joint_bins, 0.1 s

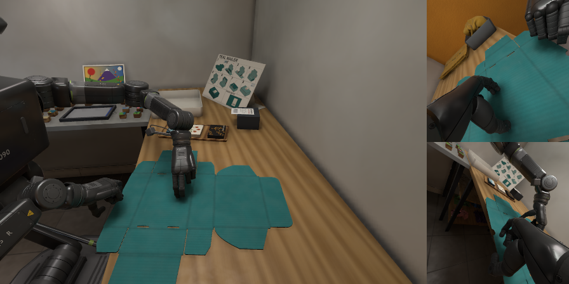R joints 68 54 -81 137 42 -45 31, 360 -43 12, 12 21 -97, 48 84 24, 24, tips 16 20 107, 17 74 107, 6 44 74, -10 41 66, -21 39 60. L joints 89 29 -86 78 105 -56 -41, 560 43 17, 1 -1 -100, -14 99 -1, 70, tips 16 -3 124, 24 -89 125, 6 -88 125, -10 -40 62, -21 -39 56. Torso joints 189. Base. Camera 695 -546 539, -3 86 -51, 100 3 -1

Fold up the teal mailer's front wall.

128 128 128 128 128 128 128 64 128 128 128 128 128 128 128 128 128 128 128 128 128 128 128 128 128 128 128 128 128 128 147 127 129 129 128 127 128 128 126 129 128 127 129 128 128 128 128 128 128 128
